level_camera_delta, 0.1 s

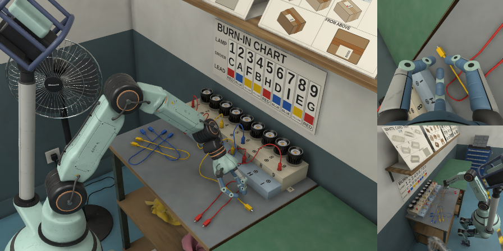R 184 1101 1163, 49 78 -39, -58 63 51, 20, tips 0 -18 147, 16 9 147, -16 9 147. Base. Camera 1161, 0 57 82, 100 0 0

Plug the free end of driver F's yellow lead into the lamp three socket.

R499505498495497498500t500500501i500501500m499501500 B500500500
